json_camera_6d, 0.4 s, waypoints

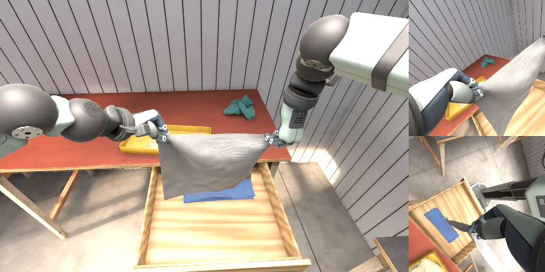R 181 -1 497, -22 21 95, 7 98 -20, 0, tips 11 45 101, 17 34 102, 3 45 106, -11 38 102. L -96 8 485, 43 62 66, -14 76 -63, 0, tips 12 -37 104, 18 -42 105, 3 -39 106, -11 -38 102. Base. Head -3 42. Camera 1541, 0 -74 -67
{"right": {"position": [0.181, -0.001, 0.497], "rotation": [0.974, -0.020, 0.227, 0.067, 0.977, -0.201], "gripper": 0.000, "thumb": [0.011, 0.045, 0.101], "index": [0.017, 0.034, 0.102], "middle": [0.003, 0.045, 0.106], "ring": [-0.011, 0.038, 0.102]}, "left": {"position": [-0.096, 0.008, 0.485], "rotation": [0.892, -0.178, -0.416, -0.141, 0.764, -0.629], "gripper": 0.000, "thumb": [0.012, -0.037, 0.104], "index": [0.018, -0.042, 0.105], "middle": [0.003, -0.039, 0.106], "ring": [-0.011, -0.038, 0.102]}, "base": [0.000, 0.000, 0.000], "head": [-0.054, 0.732]}

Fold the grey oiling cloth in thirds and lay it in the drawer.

{"right": {"position": [0.179, -0.001, 0.497], "rotation": [0.974, -0.022, 0.225, 0.068, 0.977, -0.201], "gripper": 0.000, "thumb": [0.018, 0.072, 0.080], "index": [0.015, 0.017, 0.091], "middle": [0.004, 0.031, 0.099], "ring": [-0.011, 0.039, 0.102]}, "left": {"position": [-0.098, 0.008, 0.485], "rotation": [0.891, -0.179, -0.418, -0.141, 0.765, -0.629], "gripper": 0.000, "thumb": [0.019, -0.075, 0.077], "index": [0.014, -0.017, 0.092], "middle": [0.005, -0.026, 0.097], "ring": [-0.011, -0.039, 0.102]}, "base": [0.000, -0.018, 0.000], "head": [-0.055, 0.732]}
